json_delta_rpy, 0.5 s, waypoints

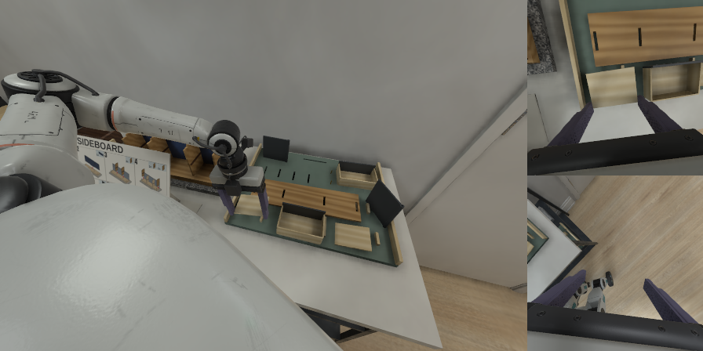R 330 -380 1121, 0 0 -100, -42 -91 0, 128. L 340 315 877, 6 -13 -99, 50 -86 15, 97. Base. Head 43 45. Camera 130 56 1363, 52 48 -71, 68 -73 0

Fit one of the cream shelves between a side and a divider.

{"right": {"position": {"x": -0.1, "y": -0.1, "z": 0.0}}, "left": {"position": {"x": -3.6, "y": 13.0, "z": 119.9}, "rotation": {"roll": 0.4, "pitch": 0.4, "yaw": -0.3}, "grip": 0.68}, "head": {"pan": -0.1, "tilt": 0.0}}
